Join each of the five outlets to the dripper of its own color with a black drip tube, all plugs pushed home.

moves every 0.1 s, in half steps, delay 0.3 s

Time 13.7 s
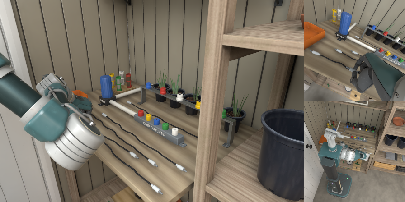C525 R427606450484597518575500567000t518539605i518558609m506545563r490543556l478542551e458569354

R484406513481498485500e504450603
R485428510486498488500e532406588
R487434510488498488500e552358583
R489426510486498486500t505527478i509468470e546324584
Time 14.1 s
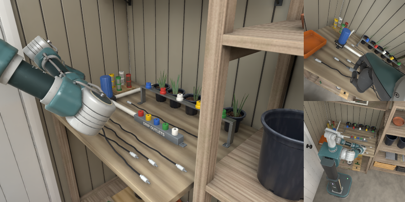C525 R424580453496600505573500568000t518539605i518558609m506545563r490543556l478542551e461561377

R488412512481498483500e525312581
R486400514479496481500e497312573
R498388514474496476500
R518380511469494470500e470298527
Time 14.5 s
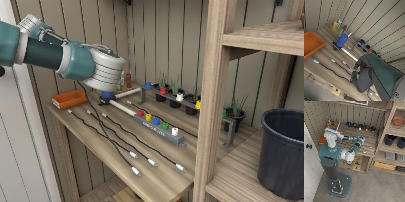C525 R422565454505600496572500569000t518538605i518558609m506545563r490543556l478542551e468536395

R553394504466494467500e470298489
R586416494466492465500e473320456
R613452486468492467500e478360439
R627480482473494470500e493412440
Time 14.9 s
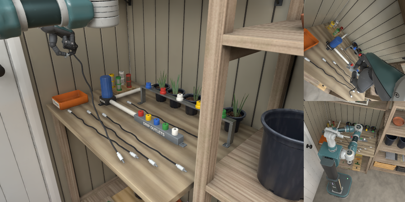C525 R424543457522595479570500571000t518538606i518558609m506545563r490543556l478542551e465497406

R630506479480494475500e516468447
R628520478482494478500e531502453
R624532476485494480500e535516454
R622538477487494482500e534522458
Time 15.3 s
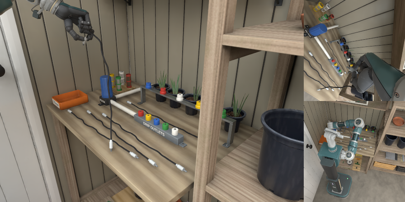C525 R446531454544581460567500574000t518538606i518558609m506545563r490543556l478542551e461467396

R618542477487494484500e536532460
R618546475487494484500e538542460
R618550475489494483500t505526480e533544464
R618550475489494483500
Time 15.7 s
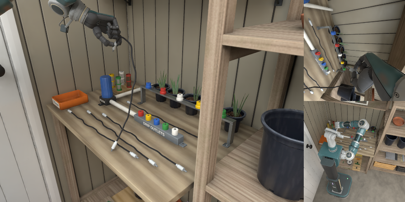C525 R473536448555569453564500577000t518538606i518558609m506545563r490543556l478542551e468469387

R616550478489494483500e534558462
R616550478490494485500e539580455
R618552475492494485500e534582458
R618552475491494483500e526578461
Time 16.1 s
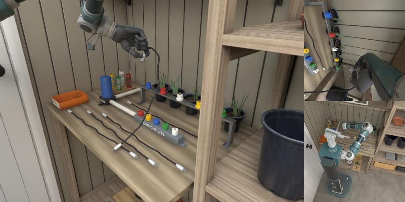C525 R499546443564558450561501579000t518539605i518558609m506545563r490543556l478542551e474476379

R616552476491494483500e521580466
R616552476491494483500e514574475
R617552473491494483500e508562485
R615552474491494483500e505568495
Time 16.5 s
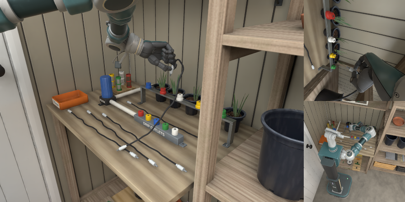C525 R524556437571547448559501581000t518539605i518558609m506545563r490543556l478542551e481491371

R612556468489496483500
R604562465491498483500
R575554474494498485500
R538544486496498490500
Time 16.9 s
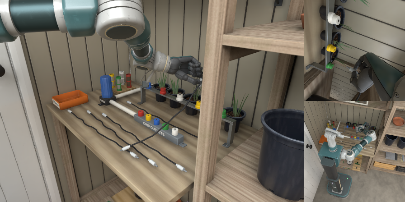C525 R549566431578534447556500583000t518538606i518558609m506545563r490543556l478542551e483505368

R512526496
R502512500
R498502500
Rt504526480i509468469
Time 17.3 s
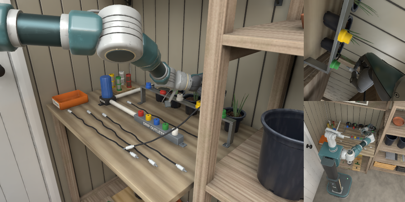C525 R566577425581523446556500583000t518538606i518558609m506545563r490543556l478542551e482516371

hold
hold
hold
hold
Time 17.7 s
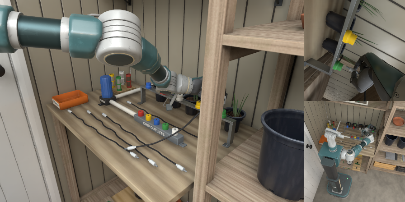C525 R567579425581523446555500583000t518538606i518558609m506545563r490543556l478542551e482518371

R496496499
hold
hold
hold
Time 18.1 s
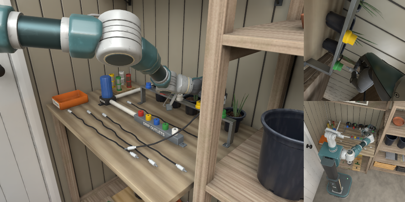C525 R567579425581523446555500583000t518538606i518558608m506545563r490543556l478542551e482518371

R491500493498500502500
R486502486499500504500
R488504488
R493508495
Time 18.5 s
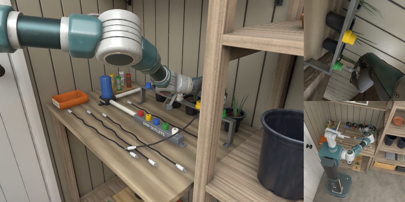C525 R566578425581524446555500583000t518538606i518558608m506545563r490543556l478542551e482518371

R496512501
R496510501
R500506500
R504502497
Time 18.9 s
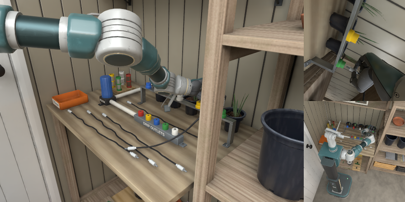C525 R565580423581525446555501583000t518538606i518558608m506545563r490543556l478542551e482518369

R504500497
R502500500
R496504501
R492504501
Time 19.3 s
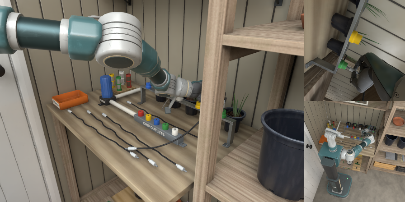C525 R566582423581525446555501583000t518538606i518558608m506545563r490543556l478542551e482519369

R492504501
hold
hold
hold
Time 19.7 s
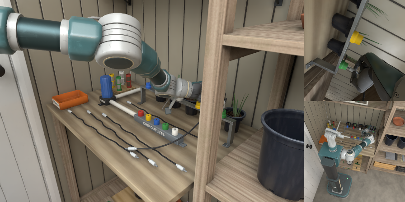C525 R566582423581525446555501583000t518538606i518558608m506545563r490543556l478542551e482520370

hold
hold
Rt503526480i509468468
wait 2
R494508499
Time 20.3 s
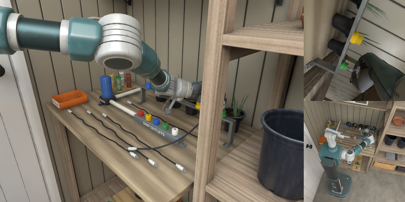C525 R566582423581525446555501583000t518538606i518558608m506545563r490543556l478542551e482520370

R493516497
R493522497
R493528495
R493530493
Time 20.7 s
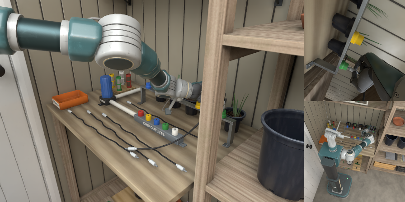C525 R566583423581524446555501583000t517539606i518558608m506545563r490543556l478542551e482520370

R493534493
R493538491t507526477i508467473
R493534491
hold
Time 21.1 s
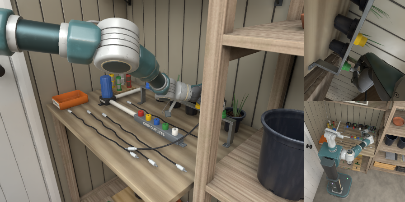C525 R566585423581524446555500583000t514540605i518560608m506545563r490543556l478542551e481522371

hold
R493530493
hold
hold
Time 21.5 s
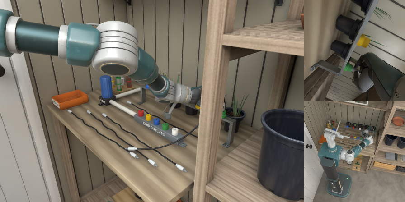C525 R566586423581524446555499583000t512541604i518561608m506545563r490543556l478542551e481524371

R498510500t508520485i506472482
R501496508t503507496i502489496
R501492508t499500500i500500501
R499492504t499500499i499503500
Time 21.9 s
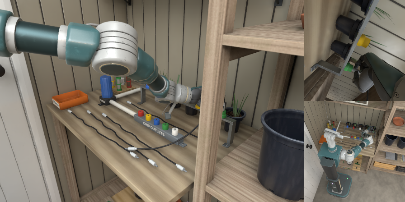C525 R566587423581525446555499583000t512541604i518561608m506545563r490543556l478542551e481524371

R489488508i499504500
R476482514500500500500t500500499i500503499
R456470527505500507500t501494500i500505500m500500502r500499501l500499501
R438462530513498516500t503487501i499510499m500499505r500497503e509462480
